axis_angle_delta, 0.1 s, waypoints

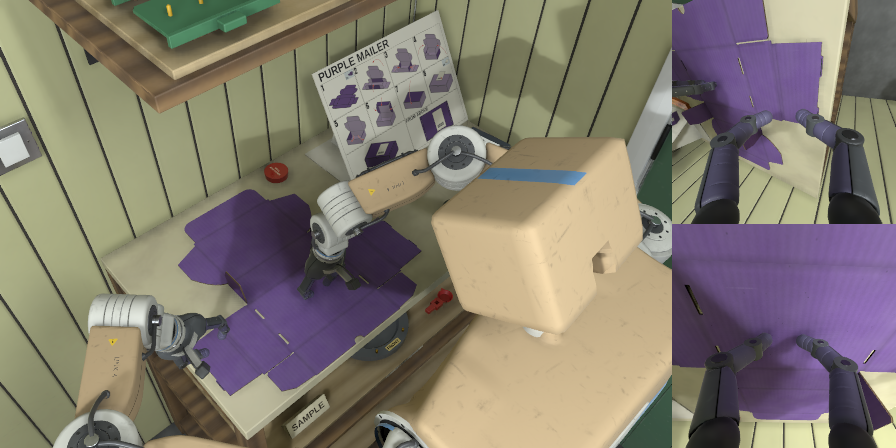R 474 -32 19, 21 0 -98, 1 100 0, 27, tips 0 -22 146, 0 22 147. L 472 225 80, 13 -47 -87, 6 88 -47, 26, tips 0 22 146, 0 -21 146. Base. Camera -123 451 1053, 50 -45 -74, -67 -75 0

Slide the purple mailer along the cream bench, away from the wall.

right position: 0.0 -0.2 -0.7; rotation: -0.53 0.71 0.46 0.3; gripper: 1.1; thumb: 0.0 0.4 0.0; index: 0.0 -0.2 0.1
left position: 0.1 1.3 -0.8; rotation: -0.67 0.37 -0.64 0.1; gripper: 2.6; thumb: 0.0 0.0 0.0; index: 0.0 0.0 0.0
base: 0.1 0.0 0.0
